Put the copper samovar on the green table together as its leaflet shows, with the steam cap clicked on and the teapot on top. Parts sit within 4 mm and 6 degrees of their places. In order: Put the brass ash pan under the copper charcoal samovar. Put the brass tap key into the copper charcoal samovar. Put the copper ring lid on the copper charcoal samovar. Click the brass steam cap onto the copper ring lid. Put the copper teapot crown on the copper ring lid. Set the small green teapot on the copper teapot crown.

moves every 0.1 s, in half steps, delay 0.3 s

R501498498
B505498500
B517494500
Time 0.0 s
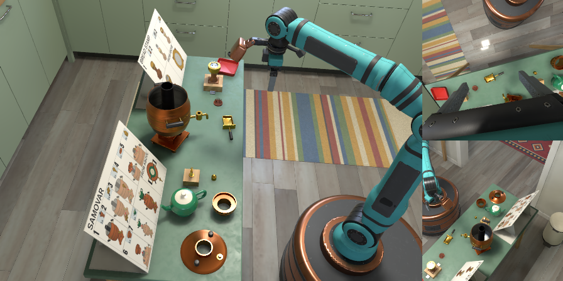C548 R563718527500600500489500401110

B532489499
R497500500 B543485499
B545485499
B538487499
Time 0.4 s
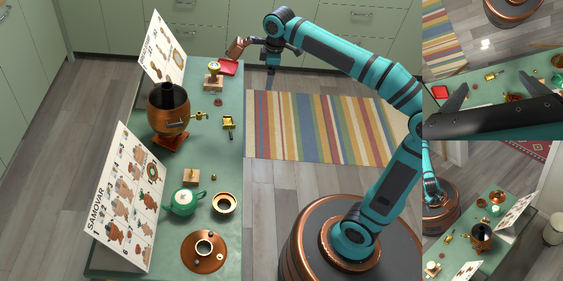C548 R559717528500600500489500401110

B523492500
hold
hold
hold
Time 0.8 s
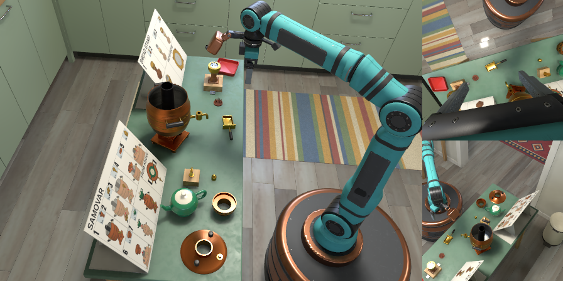C548 R544718536500600500489500401110

hold
hold
hold
hold
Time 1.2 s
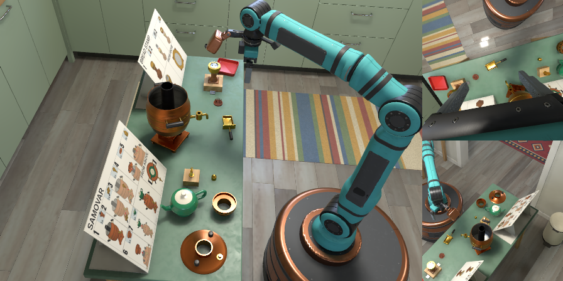C548 R543717537500600500489500401110

R498512493502508504460
R495528491501518508460
R490546484503528515460
R489558481505536519460
R487566477507542521467
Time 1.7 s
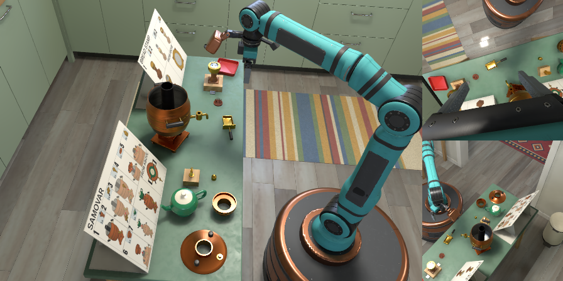C548 R542718537500600500488500401109

R487570477508544522500
R486570479508544522500
R486570479511544521500
R486570482511544521500
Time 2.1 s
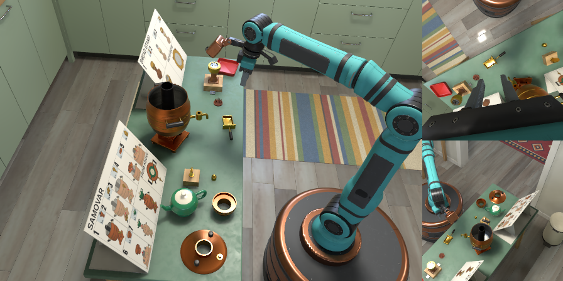C548 R540727534491600503470500405036

R486568482514544521500
R486568482515542520500
R489568481516542518500
R489570481518542516500
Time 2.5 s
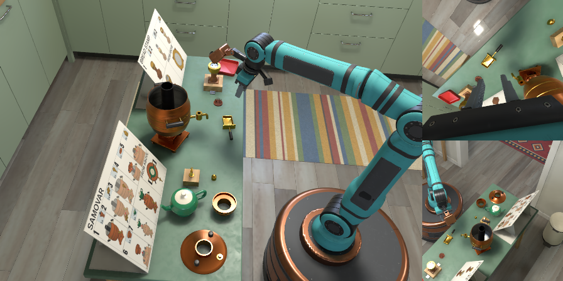C548 R537740531480597513444500417036

R491570483518544516500
R491570483519544515500
R491568483519544515500
R491568483519542512500
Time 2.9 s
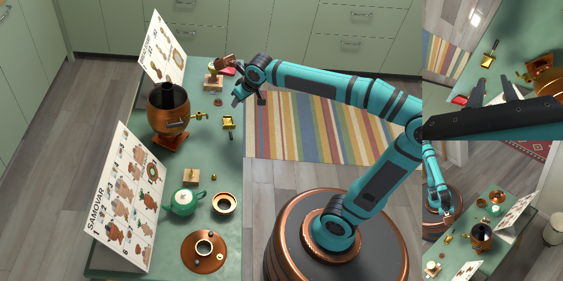C548 R535751529476594525428500431036

R492568484520542510500
R494570482521544509500
R494568482522544507500
R494570482522544507500
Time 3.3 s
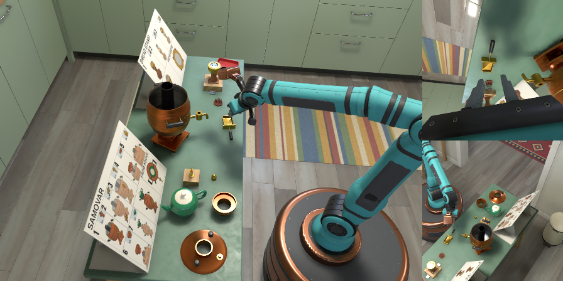C548 R533764526478588542412500453036

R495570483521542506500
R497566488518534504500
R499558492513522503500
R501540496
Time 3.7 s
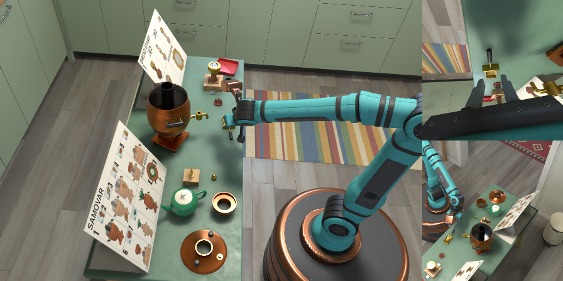C548 R532775523487581557403501476036

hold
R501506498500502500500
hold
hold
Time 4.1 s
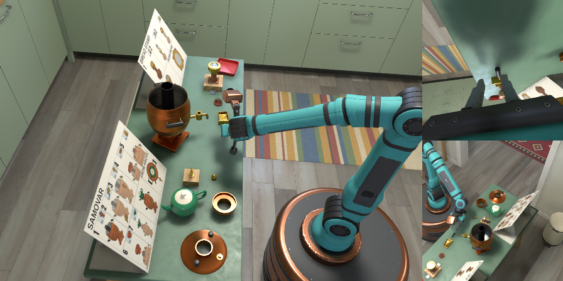C548 R532784522493576564401500489036

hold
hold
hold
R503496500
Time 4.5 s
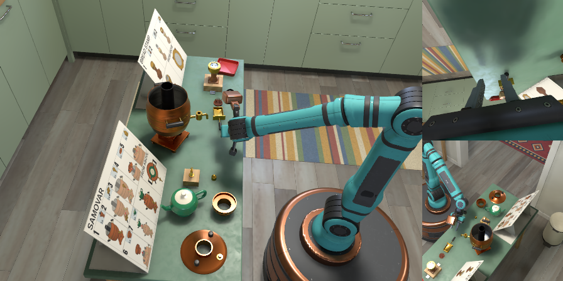C548 R532785522493577564401500489036

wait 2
R484496520502502501500
R465498544504502501500
R450500563504504501500
R448504569504504501500
R458518556504502501500
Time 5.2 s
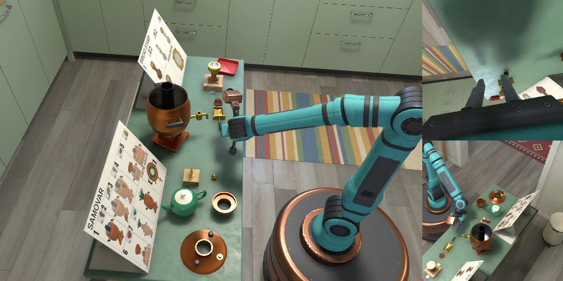C548 R531785522493576564401500489036

R472534539504502501500
R484540520
R494536508
R500524503
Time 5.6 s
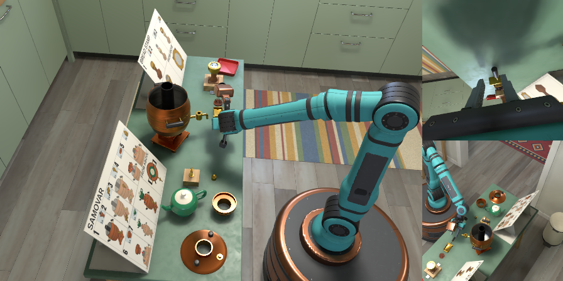C548 R523786533495575566400500492036

R501514498
hold
R501500498
hold
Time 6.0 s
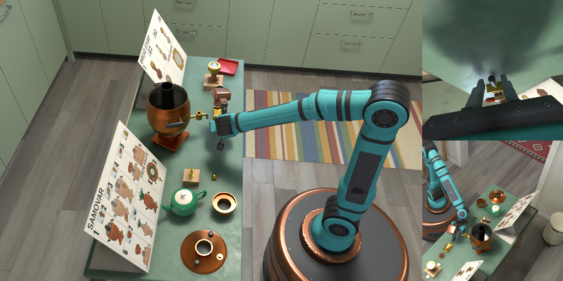C548 R521792535495574567400500492036

R503498500500500500465
hold
hold
hold
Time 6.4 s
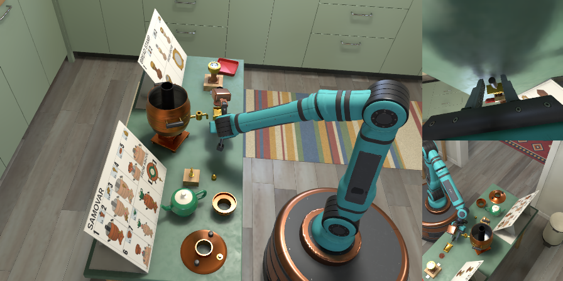C548 R521793535495574567400500492035

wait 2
R501482498
R501466498500498500500
R499448492500492500500
R496444482500486500500
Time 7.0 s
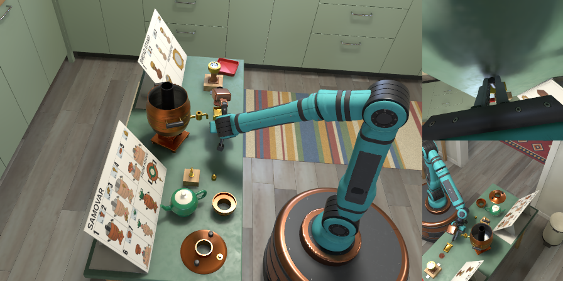C548 R521793535495574567400500492012

R492456465502474501500
R488474450502464501500
R487490439502458501500
R484496434500454500500
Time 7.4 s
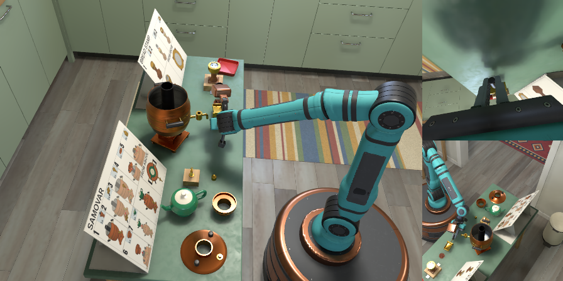C548 R521787534493575566401500489012

R484500434500454500500
R484500434499452502500
R486500433499452502500
R486500433499452502500
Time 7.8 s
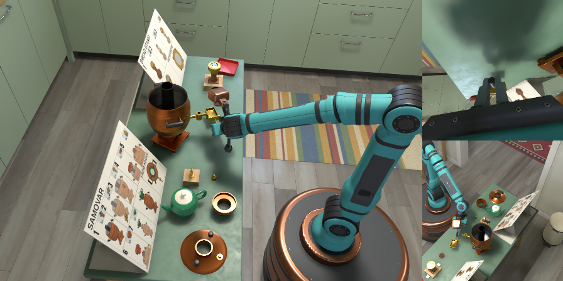C548 R518784524477574563406501465012

R488500432499454502500
R486500430499454502500
R486500430499454502500
R486500430502452501500
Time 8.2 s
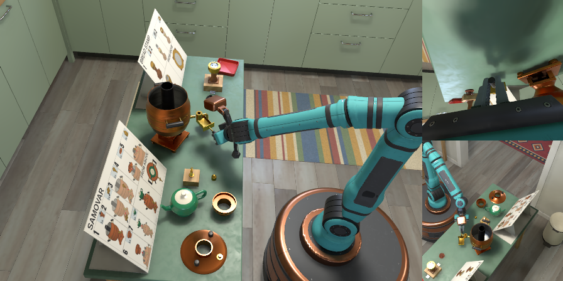C548 R516785514461574555419501441012

R481502434500454500500
R473504441499456502500
R466506463499468502500
R461508485499480502500
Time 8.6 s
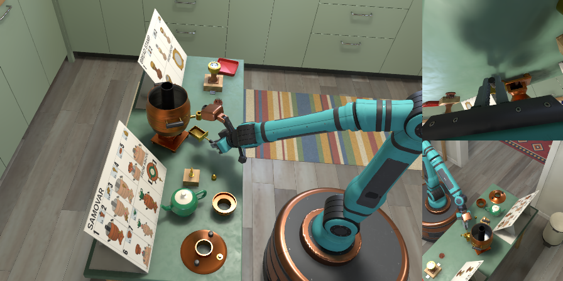C548 R514785504450574544434501425012

R469506501499490502500
R478504505
R488500506
R492496504
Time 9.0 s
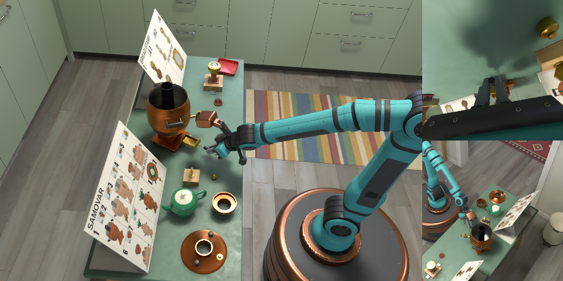C548 R509786497442574533451501413012

hold
R499496502
hold
hold
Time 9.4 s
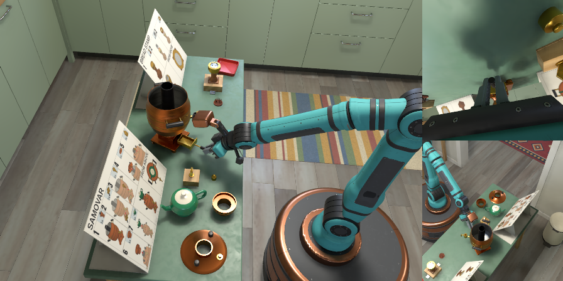C548 R505787498441574532452500412012

R499498502500500500509
R496500502
R493502505
R491502505
R489500507500500500509
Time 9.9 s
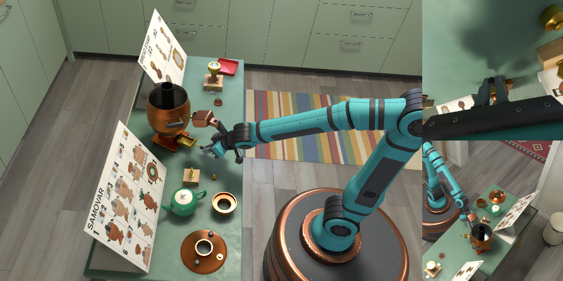C548 R505787498441574532452500412013

R488498506
R488498509502500501500
R488496509503500502500
R487496507506500505500
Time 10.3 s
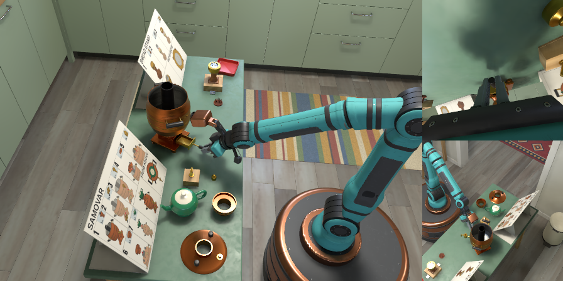C548 R504787499441574532452500412013

R487496507508500506500
R487496507508500509500
R485496509510500510500
R485494509509500512500
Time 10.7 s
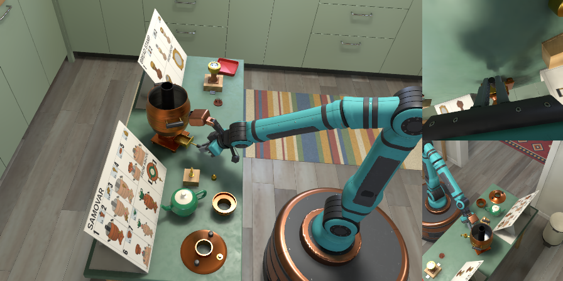C548 R501787500441573533452501412014

R487496507507500511500
R487496507507500511500
R488496509507500511500
R487496507507500511500
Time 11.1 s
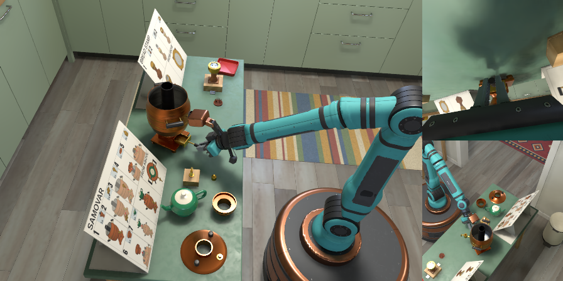C548 R498787502437569536452503412014

R487496507507500511500
R487496507507500511500
R487496507508500509500
R487496507508500509500
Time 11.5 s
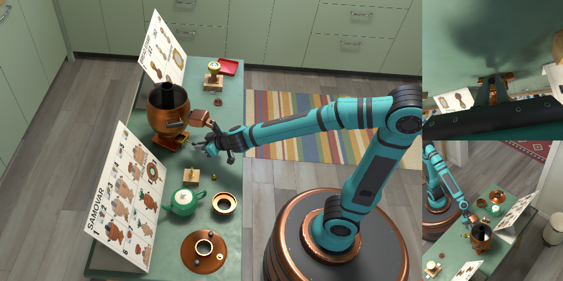C548 R496787503433564539452503412014

R487496507508498509500
R487496507507498511500
R487496507507500511500
R487496507507500511500
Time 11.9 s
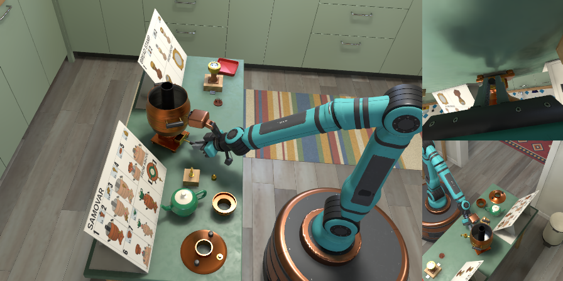C548 R494787504430559541452504413014

R487496507507500511500
R487496507508498509500
R487496507505498507500
R488496506503500505500
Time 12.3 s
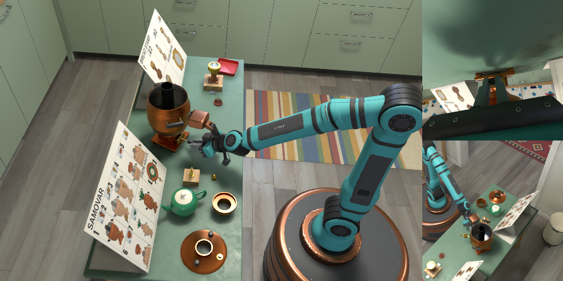C548 R491787506427553543452505412014

R491496505
hold
R501498498
hold
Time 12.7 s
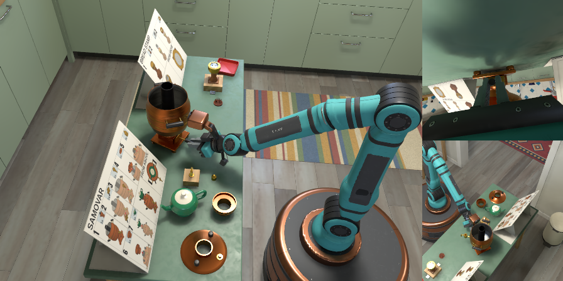C548 R489787507425549544452506412014

hold
hold
hold
hold
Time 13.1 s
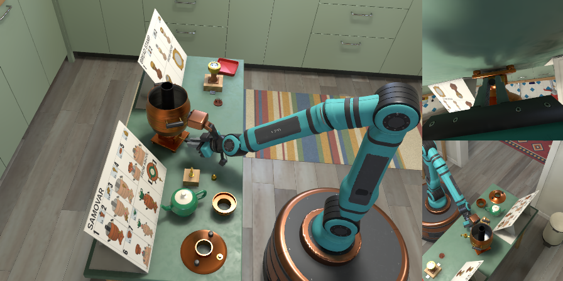C548 R488787507424548545452506413014

R503498500498500499515
hold
hold
hold
hold
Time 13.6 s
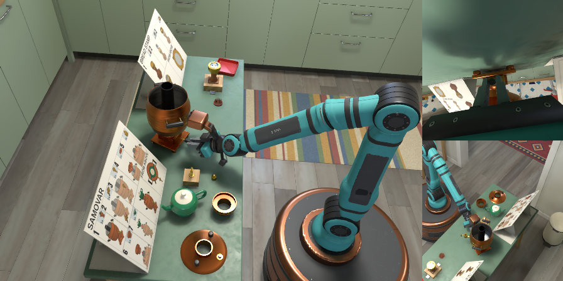C548 R488787507425548545452506413026

hold
R515492491502500501500
R526484483
R534472466500500497500
R535464456495502493500
R528460448493502489500
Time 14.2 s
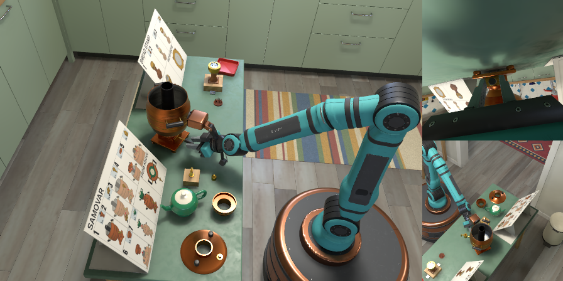C548 R489787507425549545452506413029

R516462447491498488500
R504466450490494487500
R496468451488492486500
R494468452488490486500
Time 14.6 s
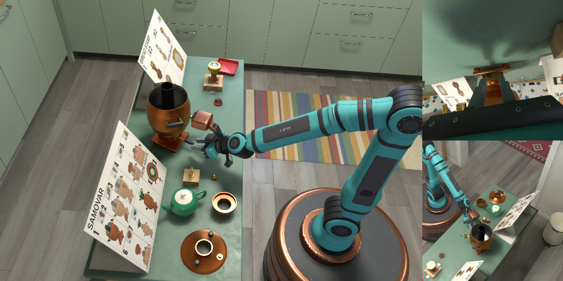C548 R494782501426551545451506413029

R494470449490488484500
R494472447490486484500
R493474444489482481500
R493474441488480480529
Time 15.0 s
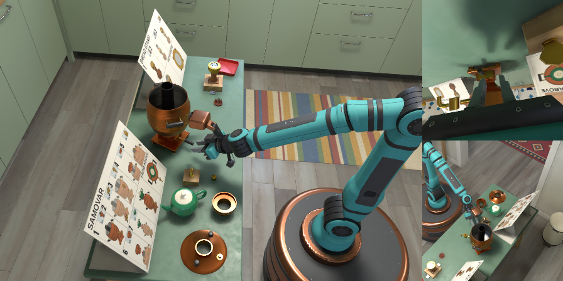C548 R494777493429559539454505411029

R492476433487474477500
R493478425487468477500
R491482421487462474500
R492488423489458476500
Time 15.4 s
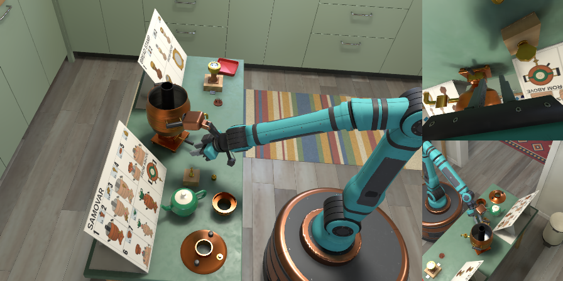C548 R493773485433568530463504407033

R492506435492462478500
R496522451494470485500
R499524472496482489500
hold
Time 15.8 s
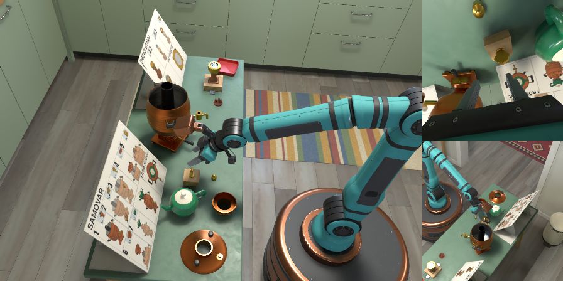C548 R492770474438577516478502403058

R502504497
hold
hold
hold
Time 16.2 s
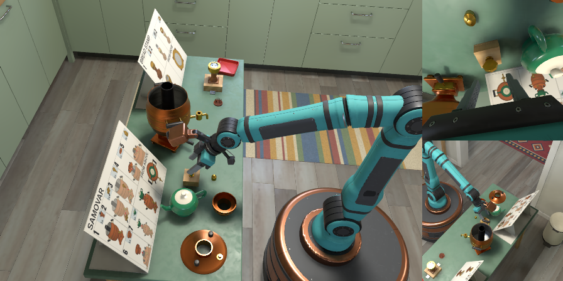C548 R491773467444583504494500400058

R500518500
R502538501
R502550501
R502548501
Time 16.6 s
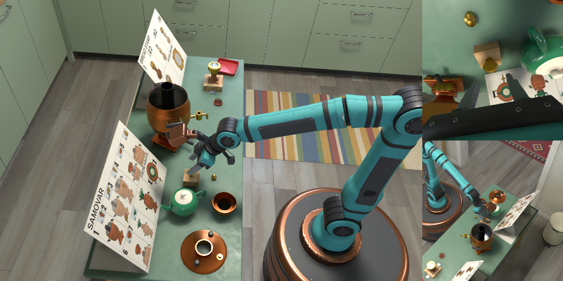C548 R491774467444583503494500400058

R501538498
R503528500
R503518500
R503510500
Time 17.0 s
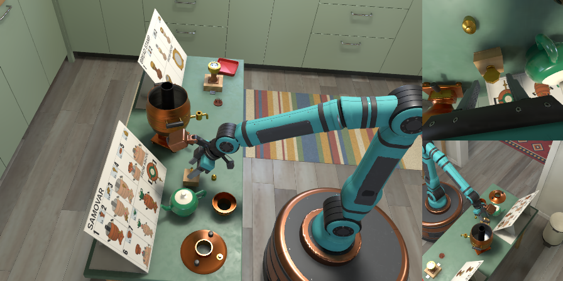C548 R491780467444583503494500400058

hold
hold
hold
R500498500500500500460
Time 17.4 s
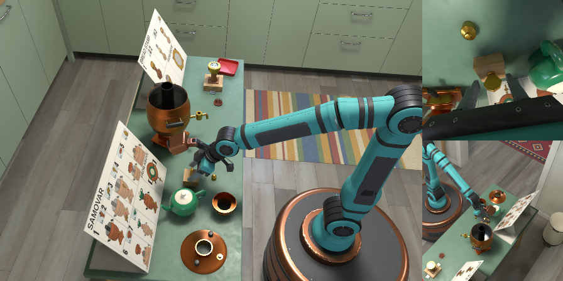C548 R491785467444583503494500400058

R500498500500500500460
R502498501500500500460
R503496500500500500490
R503496500500500500490
R501496498500500500490
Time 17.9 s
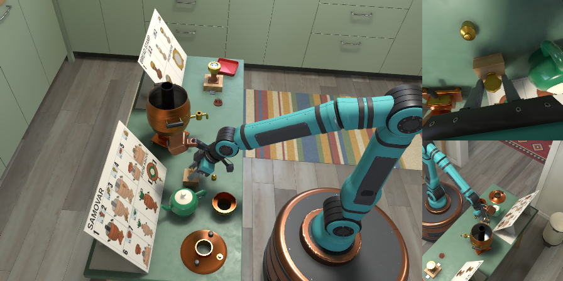C548 R491785467444583503494500400037

hold
hold
R502498501
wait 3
R501482498
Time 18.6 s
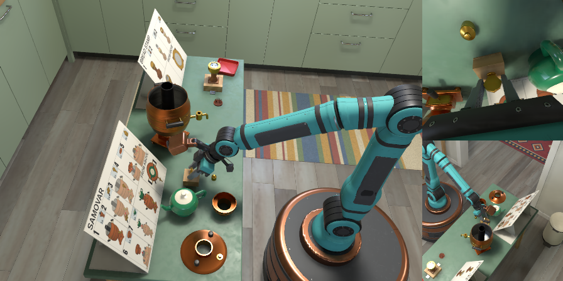C548 R491785467444583503494500400037

R503464500
R503436502
R509416512500498500500
R519412540500492500500
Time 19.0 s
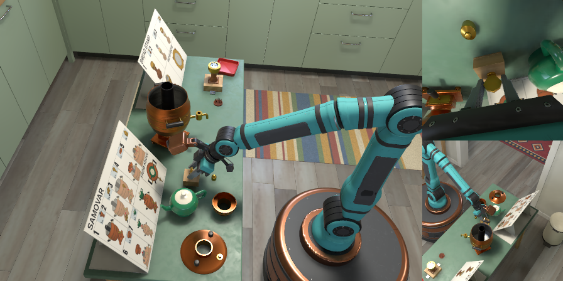C548 R490784467444583503494500400037

R531418573500486500500
R538428601500482500500
R536434615500480500500
R530440620500480500500
